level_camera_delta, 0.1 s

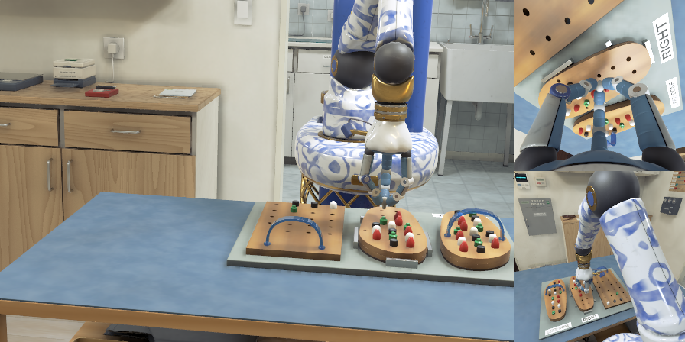R 250 391 1423, 0 100 0, 94 0 35, 9, tips 0 -12 146, 12 7 146, -11 6 146. Base. Camera 1269, 1 24 97, 100 -3 0

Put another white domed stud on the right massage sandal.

R500505499500500499491t500505498i493496496m507496496 B500500500
